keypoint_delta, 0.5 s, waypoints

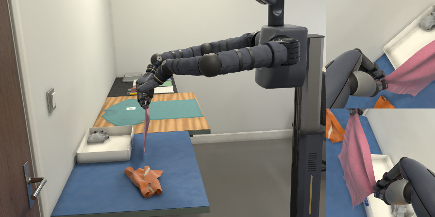R -118 489 2045, -7 99 -8, -64 -11 -76, 0, tips 13 40 125, 20 50 125, 4 48 126, -13 47 122, -28 48 109. L -111 472 1817, -10 99 1, 99 10 -8, 0, tips 15 -40 125, 20 -52 126, 4 -48 126, -13 -47 122, -28 -49 110. Base. Camera 748, -1 26 97, 100 6 0

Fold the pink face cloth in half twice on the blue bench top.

R476483499499500501499500501t504521492i499488495m501495497l500501500 L476483499498500499498499499t502479492i499513495m500507497r500500500l500499500 B500500500
